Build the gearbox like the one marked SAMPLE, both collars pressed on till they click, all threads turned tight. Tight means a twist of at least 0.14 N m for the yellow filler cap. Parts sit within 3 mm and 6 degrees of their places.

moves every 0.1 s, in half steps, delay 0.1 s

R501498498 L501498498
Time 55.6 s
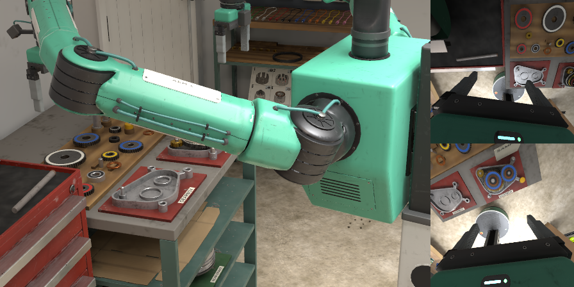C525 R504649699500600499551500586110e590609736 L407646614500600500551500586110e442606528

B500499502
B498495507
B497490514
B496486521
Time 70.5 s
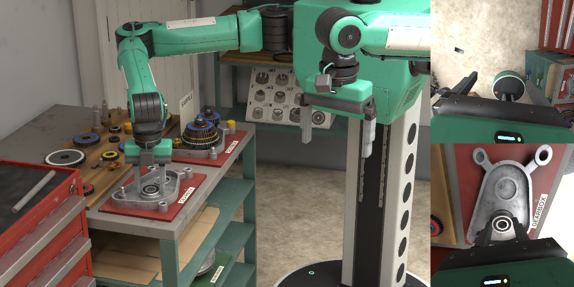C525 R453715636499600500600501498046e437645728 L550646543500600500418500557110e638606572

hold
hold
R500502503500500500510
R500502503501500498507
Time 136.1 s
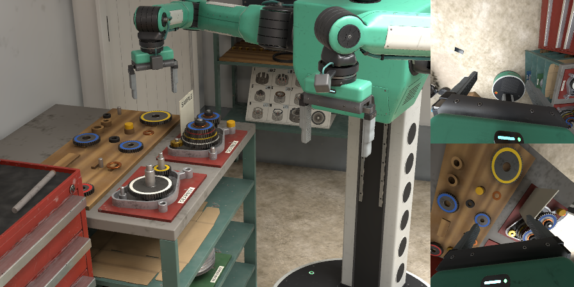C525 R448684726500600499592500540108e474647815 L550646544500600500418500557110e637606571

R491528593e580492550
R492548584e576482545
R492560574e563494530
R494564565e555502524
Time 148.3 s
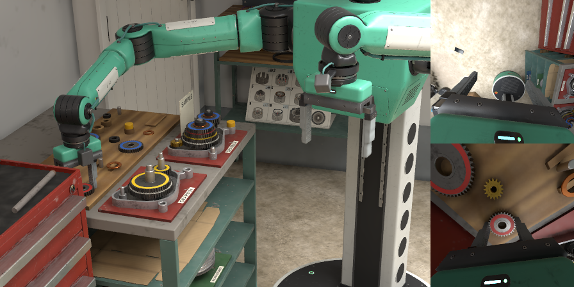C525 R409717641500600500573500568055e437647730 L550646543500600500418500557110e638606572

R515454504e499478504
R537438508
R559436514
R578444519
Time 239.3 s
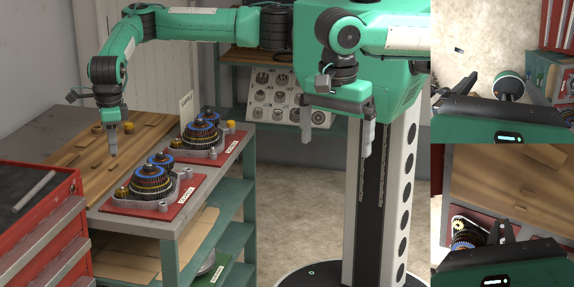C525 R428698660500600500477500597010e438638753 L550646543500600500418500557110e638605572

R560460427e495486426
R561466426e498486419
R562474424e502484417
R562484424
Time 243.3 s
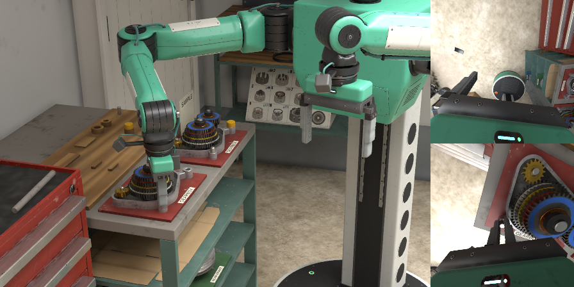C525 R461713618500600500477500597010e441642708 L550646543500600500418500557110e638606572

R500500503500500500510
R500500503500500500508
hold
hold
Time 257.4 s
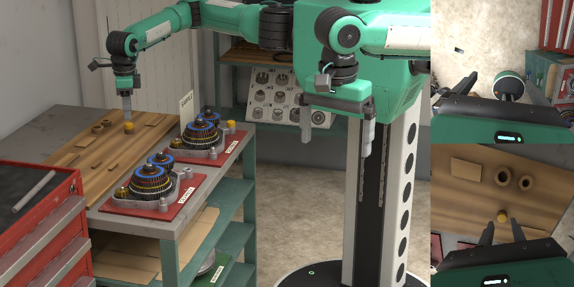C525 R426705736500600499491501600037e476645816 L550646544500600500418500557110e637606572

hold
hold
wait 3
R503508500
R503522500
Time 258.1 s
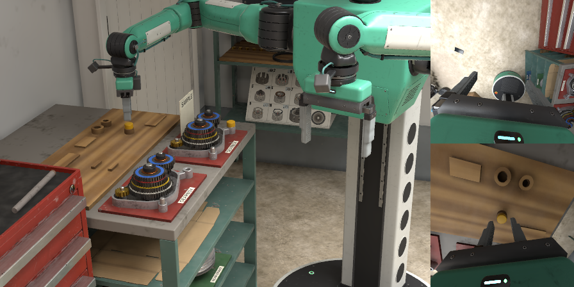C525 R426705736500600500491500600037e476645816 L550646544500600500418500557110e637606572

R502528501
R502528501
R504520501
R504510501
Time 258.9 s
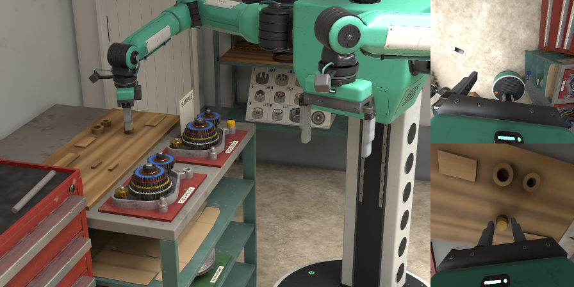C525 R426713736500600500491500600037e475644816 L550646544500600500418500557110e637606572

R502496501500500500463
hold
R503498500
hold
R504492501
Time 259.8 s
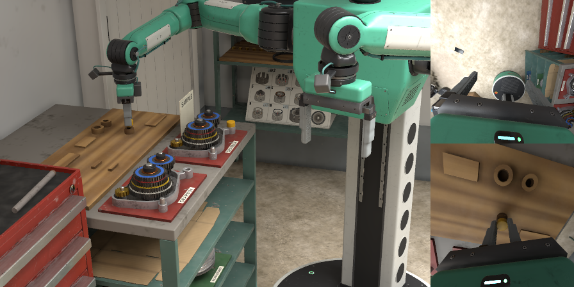C525 R426710736500600500491500600024e475645816 L550647544500600500418500557110e637606572

R539470442500470500500
R548482429500468500500
R552488424501466498500
R552490424500466500500
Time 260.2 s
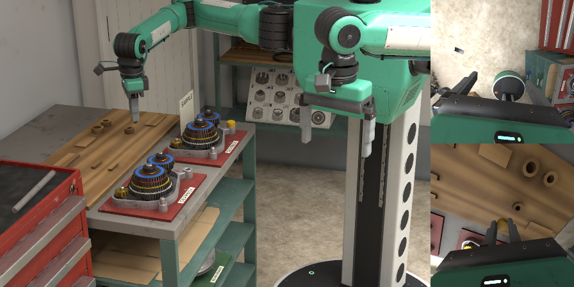C525 R433703726500600500472500596024e469643811 L550646544500600500418500557110e637606572

R552492424498466499500
R552492424498466499500
R552494424500466500500
R552496424500466500500
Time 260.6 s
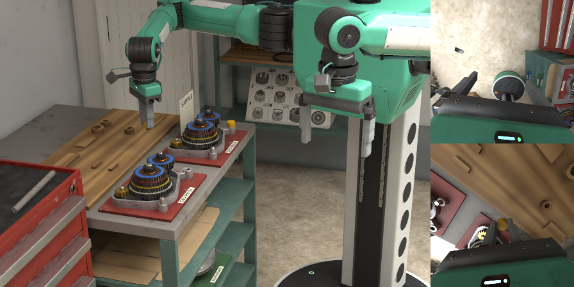C525 R445701707500600500445500584024e459642800 L550646544500600500418500557110e637606572

R550496423500466500500
R552498424498466499500e452488417 Le496500499
R552500424498466499500e457484410
R552502424499466502500
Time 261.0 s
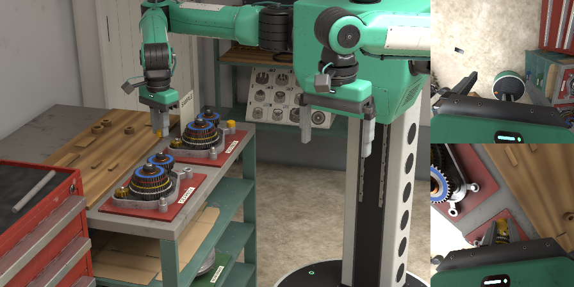C525 R456701690500600500425500566024e448640783 L550646543500600500418500557110e637606572

R553506422500466500500
R551508426498468499500
R550510427498468499500
R543516440500472500500
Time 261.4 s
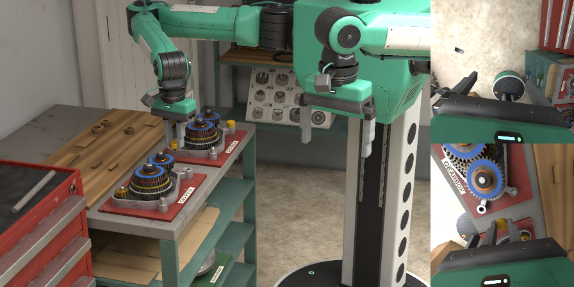C525 R467702673500600500411500545024e440638762 L550647543500600500418500557110e638606572

R530522457500478500500
R518522476498484499500
R509516492e499500482
R502508501499498502500
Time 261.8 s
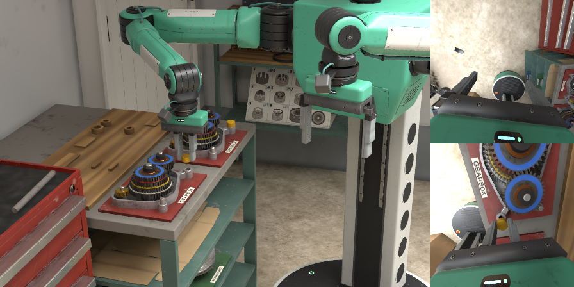C525 R474707663500600500404500529024e437639748 L550647543500600500418500557110e638606572

hold
hold
hold
hold
hold
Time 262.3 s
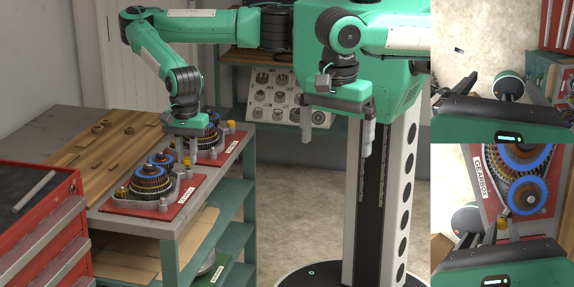C525 R474708663500600500404500528024e437639748 L550646543500600500418500557110e638606572

R500500503
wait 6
R503500500
R501502498
R501506498
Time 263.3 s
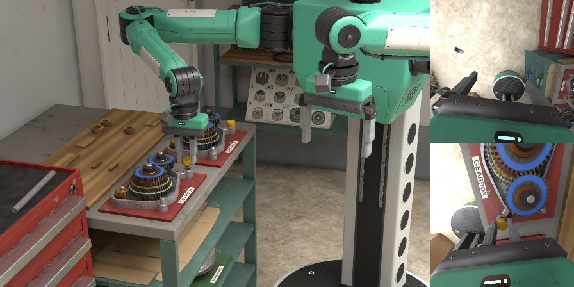C525 R474708663500600500404500528024e437639748 L550646543500600500418500557110e638606572

R502506501
R503506502
R502506501
R502508501
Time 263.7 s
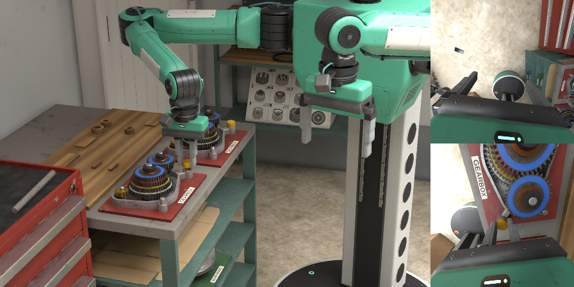C525 R474710663500600500404500528024e437639748 L550646543500600500418500557110e638606572

R502508501
hold
hold
R502506501500544500500
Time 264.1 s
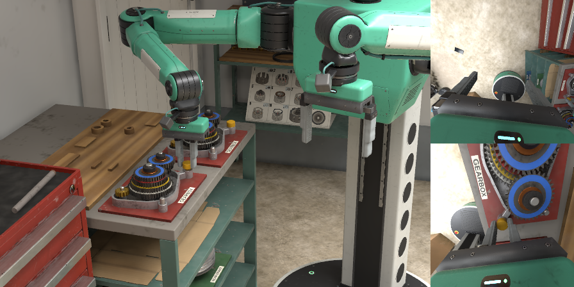C525 R474711663500600500404500528024e437640747 L550646544500600500418500557110e638606572

R502506501500588500500
R502506501500602500500e498502496
R502506501500604500500
R502506501500606500500
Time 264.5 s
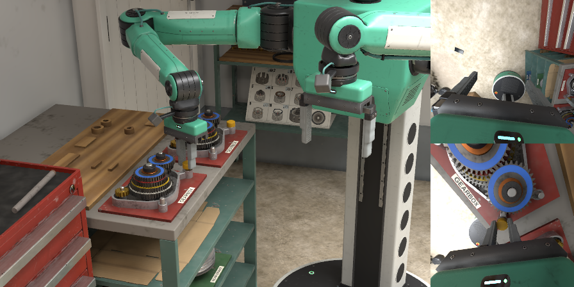C525 R474711663500600500430500572024e437640747 L550646544500600500418500557110e638605572

R502506501497606500500
R502506501497604500500e500502497
R503506500498606499500
R503506500497606500500
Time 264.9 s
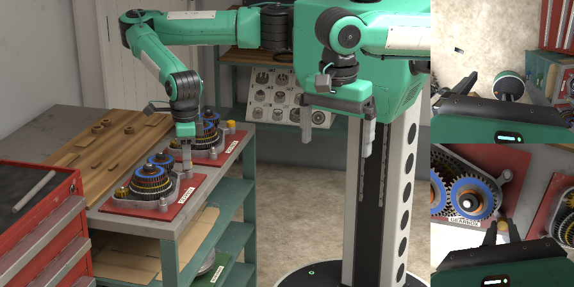C525 R474711663500600500502500600024e437641748 L550647544500600500418500557110e638606572

R503506500497604500500
R501504498497606500500e500502497
R501504498497606500500
R501504498497606500500
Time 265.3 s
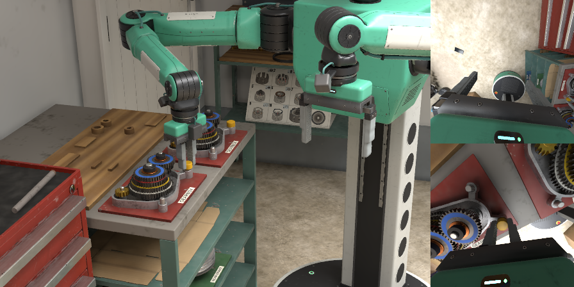C525 R474711663500600501565499576024e437642748 L550646544500600500418500557110e638606572

R501504498499606502500
R501504498499606502500e499500494
R500504497498604503500
R500504497498604503500
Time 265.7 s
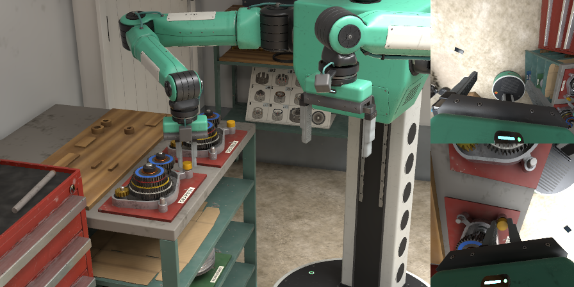C525 R474711663501600501600499506024e437642748 L550646544500600500418500557110e638606572

R500504497498606503500
R498504499498606503500
R498504499499606502500e500504497
R498504499499606502500
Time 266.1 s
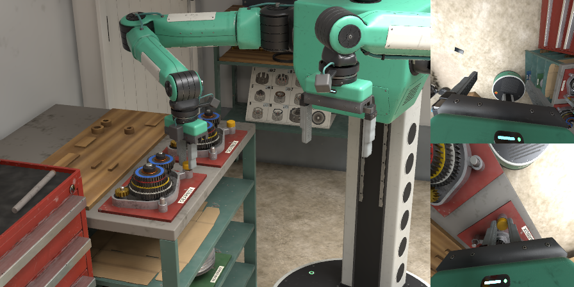C525 R474711663501600500568500427024e437644748 L550646544500600500418500557110e638606572

R498504499499606502500
R498504499499606502500e500504493
R498504499499604502500
R497504500499606502500
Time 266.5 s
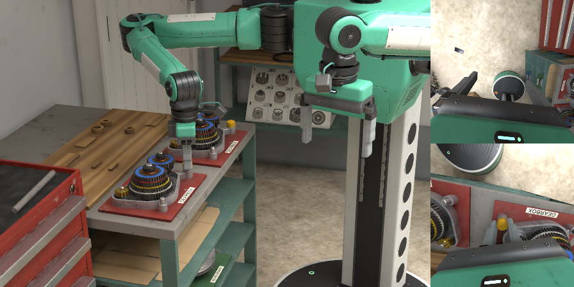C525 R474711663501600500496500400024e437644748 L550646543500600500418500557110e638606572

R497504500499598502500e500502497
R497504500499562502500
R497502500499524502500
hold
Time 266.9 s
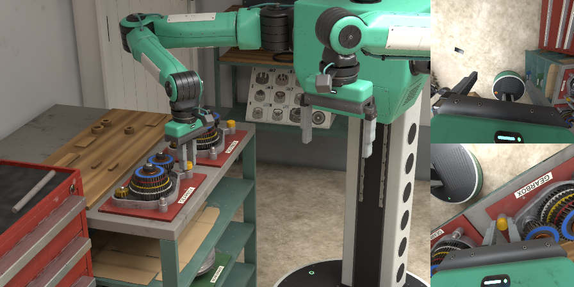C525 R474711663501600500436501423024e437644748 L550647543500600500418500557110e638606572

hold
R497502500499500502510
hold
hold
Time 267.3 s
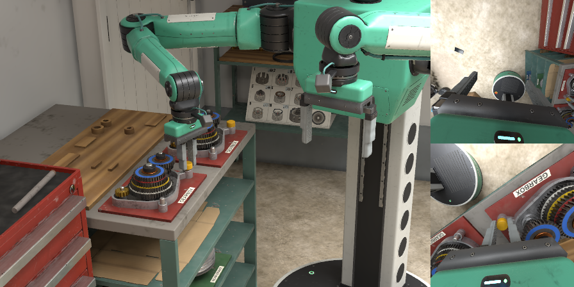C525 R474711663501600500435501424025e437644748 L550646543500600500418500557110e638606572

hold
R503498502
R503496502
R502494501502494501500
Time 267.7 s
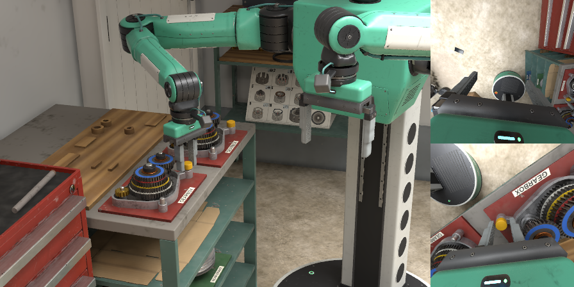C525 R474712663500600500434500424034e437645749 L550646543500600500418500557110e638606572

R502494501502456501500
R503496500500418500500
R502498501500402500500
R502500501500396500500e500496493
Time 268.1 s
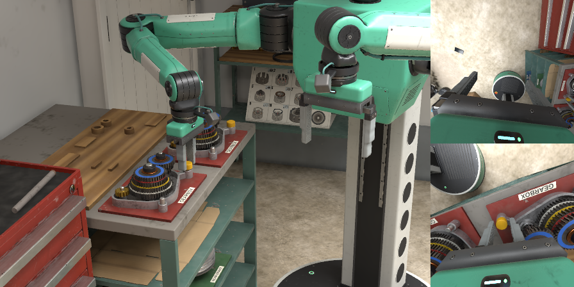C525 R474711663500600500462500408034e437644748 L550646543500600500418500557110e638606572

R502500501500396500500
R502498501500396500500
R502498501502396501500e498492496
R502498501502398501500
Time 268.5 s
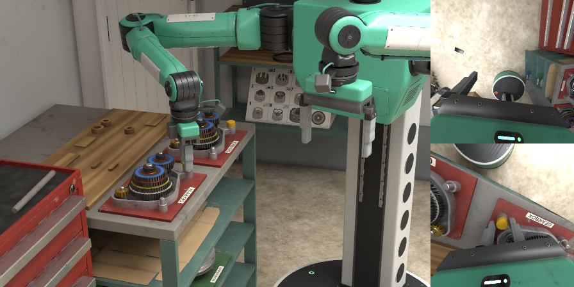C525 R474711663500600500538500408034e437644748 L550646543500600500418500557110e638606572

R502498501500398500500
R502498501500396500500
R502498501500396500500
R502498501502396501500e499492492
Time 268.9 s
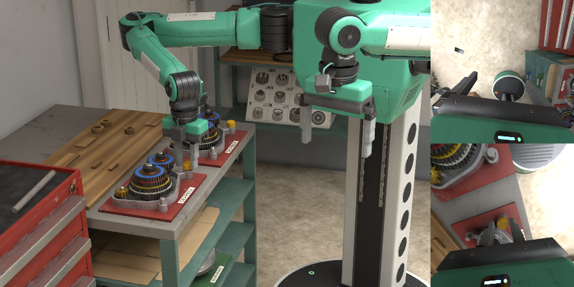C525 R474711663500600500588500453034e437643748 L550646543500600500418500557110e638605572

R502498501502396501500
R503498500500396500500
R502498501501398498500
R502498501500398500500e500494493
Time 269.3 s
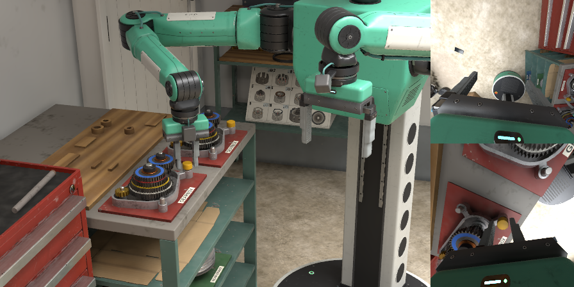C525 R474711663500600500592500539034e437642748 L550646543500600500418500557110e638606572

R502498501500396500500
R502498501502396501500
R502500501502396501500
R503498500500398500500
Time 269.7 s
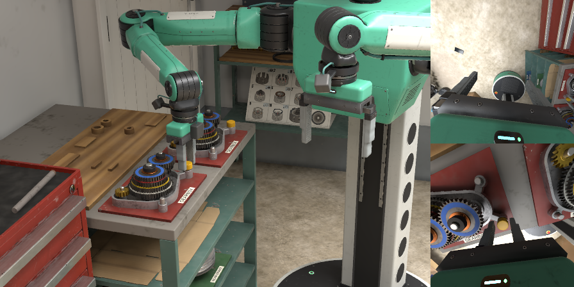C525 R474711663500600500538500593034e437641748 L550646543500600500418500557110e638606572

R502498501500396500500e499494494
R502498501500396500500
R502498501502398501500
R502498501502406501500
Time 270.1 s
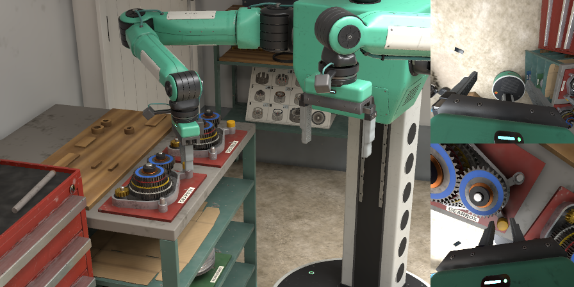C525 R474711663500600499461501592034e437641748 L550646543500600500418500557110e638606572

R502498501500440500500
R502498501500478500500
hold
R502498501500502500466
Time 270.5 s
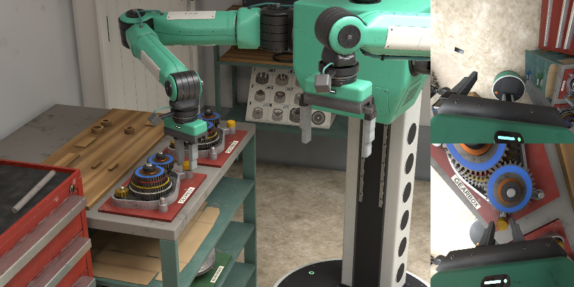C525 R474711663500600500424500565034e437641748 L550646543500600500418500557110e638606572

hold
R502498501500500500500
hold
R502498501500508500500
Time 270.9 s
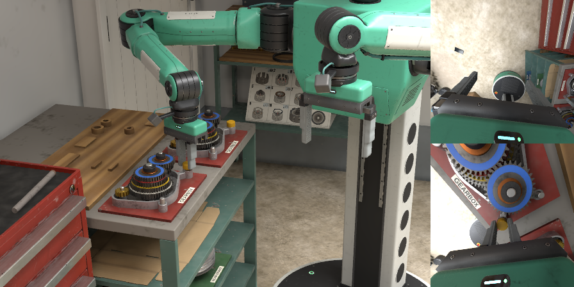C525 R474711663500600500424500565024e437641748 L550646543500600500418500557110e638606572

R502498501500544500500e498496493
R502498501500582500500
R502498501500600500500
R502498501500602500500e499502494
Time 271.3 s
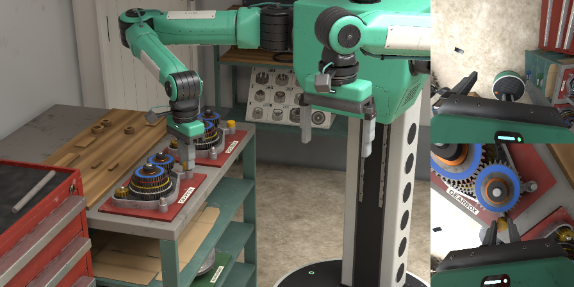C525 R474711663500600500449500586024e437641748 L550646543500600500418500557110e638606572

R503498500498602499500
R503498500497604500500
R503498500499604502500e499504494
R503498500497602500500
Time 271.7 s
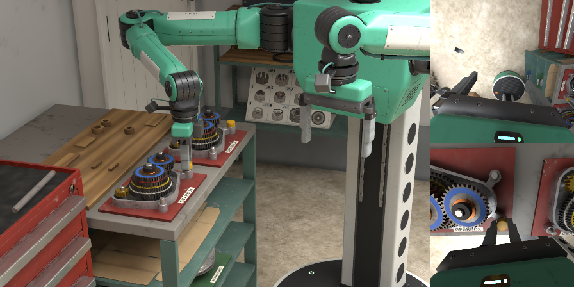C525 R474711663500600500525500597024e437642748 L550646544500600500418500557110e638606572

R503498500497604500500e501502496
R501498498497604500500
R501498498497604500500
R501498498499604502500e499500494
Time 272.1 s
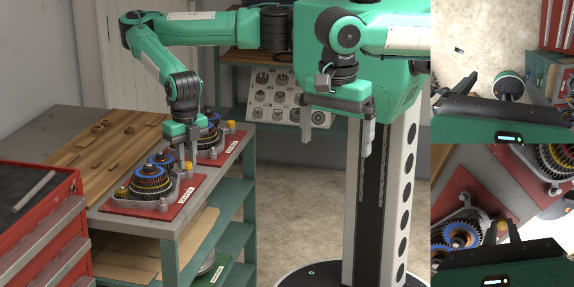C525 R474711663501600501586499551024e437642748 L550646544500600500418500557110e638606572

R500498497499604502500
R500498497498604503500
R500498497498604503500
R500498497498602503500e500500493
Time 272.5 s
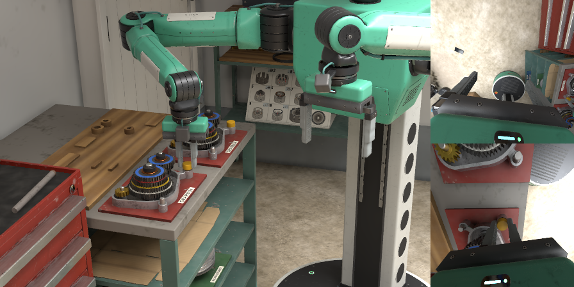C525 R474711663501600501597499475024e437643748 L550646544500600500418500557110e638606572

R500498497498602503500
R497498498498604503500
R497498498499604502500
R497496498499604502500e500500493
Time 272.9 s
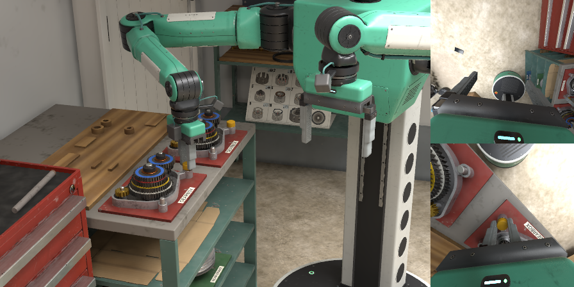C525 R474711663501600500551500414024e437644748 L550646544500600500418500557110e638605572

R497496498499604502500
R496496499500604503500
R497496500500604503500
R497496500499598502500e500498497
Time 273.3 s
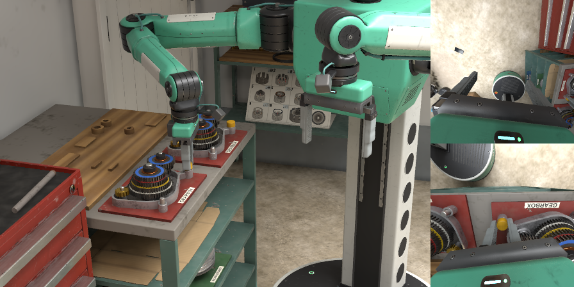C525 R474711663501600500476500403024e437644748 L550646543500600500418500557110e638605572

R497496500499560502500
R497496500500520503500
hold
hold
